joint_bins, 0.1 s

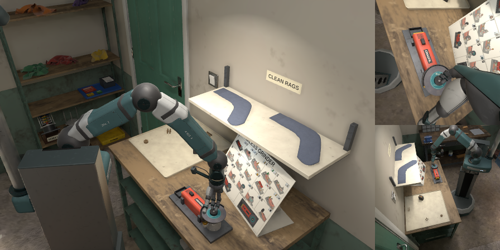R joints 98 51 92 36 -66, -37 -496 155, -51 32 -80, 67 -43 -60, 96, tips 15 -13 123, 21 106 124, 4 105 125. Torso joints 826. Base. Camera -935 -356 1139, 84 -6 -54, -8 -100 -2

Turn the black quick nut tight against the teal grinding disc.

128 127 130 126 169 255 128 128 128 128 128 128 128 129 128 128 128 128 128
